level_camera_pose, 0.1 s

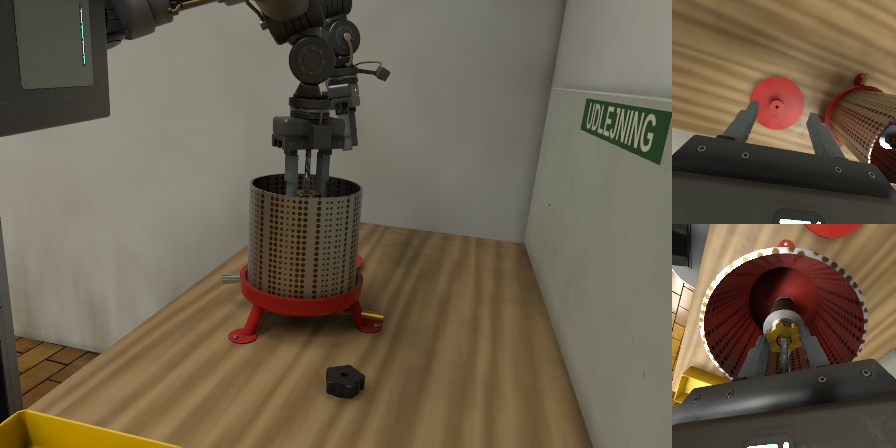R -37 197 854, 0 100 0, 85 0 53, 44. L 40 146 1117, 19 98 -4, -19 -1 -98, 68. Base. Camera 426, 2 28 96, 100 -7 0
R491549464500600500585500553044 L510536529519598496481499402068 B500500500

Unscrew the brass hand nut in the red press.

R491548463500600500573500568034
